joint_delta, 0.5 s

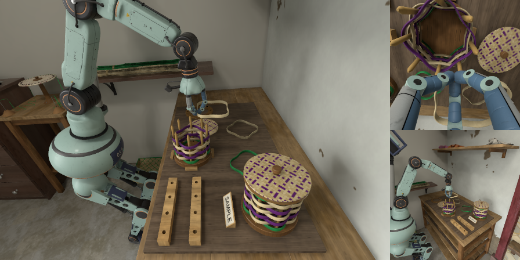R joints 9 11 100 3 56 -77, 457 -65 216, 5 1 -100, 39 92 3, 1, tips 0 -8 145, 6 3 145, -9 5 146. Torso joints 177. Base. Camera 509 -745 591, -8 82 -56, 100 3 -9

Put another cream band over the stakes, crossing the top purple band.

R614406649536448364499t499509495i488498494m514488489 B500500500
